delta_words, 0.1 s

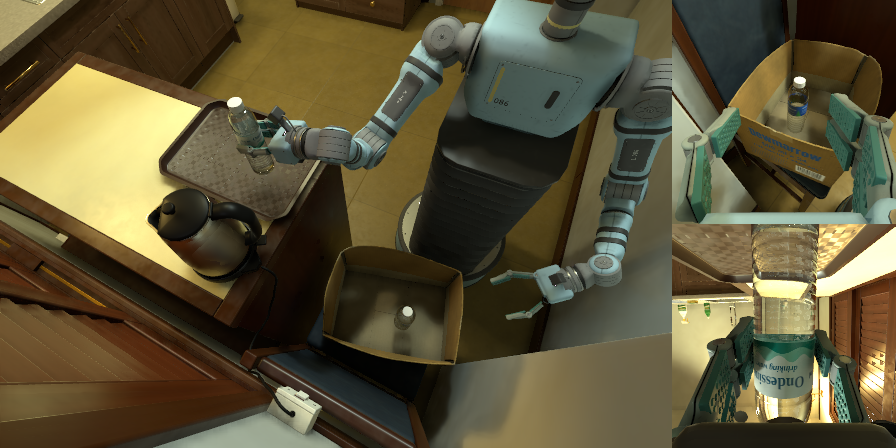R -251 573 495, -86 32 41, -44 -5 -90, 54. L 356 905 189, -89 41 -18, -20 0 98, 83. Camera 1720, -9 90 42, 100 10 0

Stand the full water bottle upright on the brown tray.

R left 4 up 1 away 6 tipaway 2 tipright 1 close 6 L right 1 tipaway 0
